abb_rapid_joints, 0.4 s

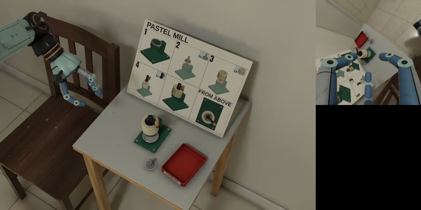R joints -34 16 90 -48 82 -64, 473 106 265, 23 -65 -73, -30 67 -68, 59, tips 0 -38 146, 32 18 146, -32 18 146. Torso joints 155. Base. Camera 136 -567 1128, 42 46 -79, 74 -67 0
MoveAbsJ [-33.6,16.2,89.6,-48.4,82.3,-64.3], vmax, fine, tool0;
g_MoveTo 59.1;
Set_thumb [0.0,-38.2,146.3];
Set_index [32.4,18.4,146.1];
Set_middle [-32.3,18.4,146.0];
Set_torso [155.4];
Set_base [0.0,0.0,0.0];

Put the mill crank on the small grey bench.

MoveAbsJ [-22.7,21.4,76.3,-34.5,82.6,-52.1], vmax, fine, tool0;
g_MoveTo 60.4;
Set_thumb [0.0,-38.5,146.3];
Set_index [33.4,18.8,146.1];
Set_middle [-33.3,18.9,146.1];
